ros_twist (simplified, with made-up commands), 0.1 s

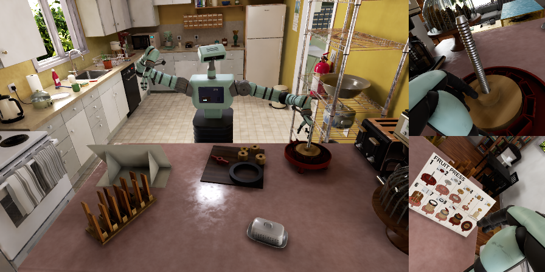R 365 -348 422, 0 0 -100, 96 -29 0, 81, tips 13 -10 103, 18 89 104, 3 90 105. L 466 586 151, 28 -36 -89, -81 -59 -2, 41, tips 13 -3 105, 12 -76 106, 5 -36 63. Base. Camera 1762 206 879, -86 -14 -50, -13 99 -5

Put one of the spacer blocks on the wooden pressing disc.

right_twist: {linear: {x: 0.002, y: -0.005, z: -0.002}, angular: {x: 0.00, y: 0.00, z: 0.00}}
right_gripper: {position: 0.081}
right_thumb: {thumb_x: 0.000, thumb_y: 0.000, thumb_z: 0.000}
right_index: {index_x: 0.000, index_y: 0.000, index_z: 0.000}
right_middle: {middle_x: 0.000, middle_y: 0.000, middle_z: 0.000}
left_twist: {linear: {x: -0.072, y: -0.207, z: 0.000}, angular: {x: -0.05, y: -0.01, z: -0.13}}
left_gripper: {position: 0.043}
left_thumb: {thumb_x: 0.000, thumb_y: 0.009, thumb_z: 0.000}
left_index: {index_x: 0.001, index_y: -0.009, index_z: 0.000}
left_middle: {middle_x: 0.000, middle_y: 0.000, middle_z: 0.000}
cmd_vel: {linear: {x: 0.000, y: 0.000}, angular: {z: 0.00}}
